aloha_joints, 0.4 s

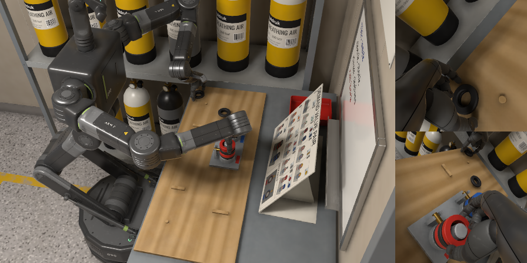R joints 86 24 -80 59 117 -85 -79, 543 -95 925, 0 0 -100, -38 92 0, 34, tips 15 12 125, 15 80 125, 6 43 74, -10 40 66, -21 39 59. L joints 105 42 -126 131 66 -99 164, 349 258 849, 0 0 -100, -31 -95 0, 46, tips 15 -5 124, 15 -88 125, 7 -44 74, -10 -40 66, -21 -39 60. Torso joints 267. Base. Camera 734 -1142 2049, -20 68 -70, 97 23 -5
[1.832, 0.737, -2.196, 2.294, 1.150, -1.725, 2.855, 0.47, 0.015, -0.005, 0.124, 0.015, -0.088, 0.125, 0.007, -0.044, 0.074, -0.010, -0.040, 0.066, -0.021, -0.039, 0.060, 1.505, 0.417, -1.391, 1.024, 2.037, -1.491, -1.379, 0.36, 0.015, 0.012, 0.125, 0.015, 0.080, 0.125, 0.006, 0.043, 0.074, -0.010, 0.040, 0.066, -0.021, 0.039, 0.059, 0.267, 0.000, 0.000, 0.000]

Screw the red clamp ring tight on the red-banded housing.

[1.832, 0.737, -2.195, 2.294, 1.151, -1.726, 2.855, 0.47, 0.015, -0.006, 0.124, 0.015, -0.088, 0.125, 0.007, -0.044, 0.074, -0.010, -0.040, 0.065, -0.021, -0.039, 0.060, 1.484, 0.574, -1.405, 1.310, 1.909, -1.182, -0.882, 0.18, 0.016, 0.027, 0.122, 0.016, 0.064, 0.123, 0.006, 0.043, 0.071, -0.010, 0.040, 0.062, -0.021, 0.039, 0.056, 0.267, 0.000, 0.000, 0.000]
